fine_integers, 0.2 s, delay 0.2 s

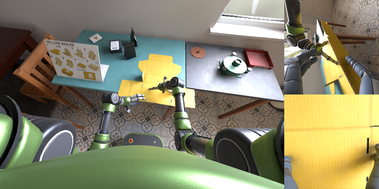R 535 -139 779, 24 -3 -97, -5 -100 2, 126, tips 0 -103 126, 12 102 129, -12 102 129. L 396 31 878, 30 -87 -39, -13 37 -92, 72, tips 0 45 146, 12 -44 147, -12 -44 147. Base. Camera 90 4 1622, 43 2 -90, 5 -100 0
53542,-13912,77870,30922,-805,3809,12610,0,-10334,12637,1151,10176,12904,-1151,10219,12853,39573,3111,87797,-4123,24374,-16198,7233,0,4535,14571,1152,-4408,14687,-1151,-4408,14687,0,0,0

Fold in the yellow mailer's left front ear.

53237,-13924,76588,30890,-607,3739,12610,0,-9734,13137,1151,10203,12881,-1151,9606,13290,41887,8468,85040,-3766,24670,-16083,7228,0,4506,14571,1152,-4432,14689,-1152,-4432,14689,-1,6,-1
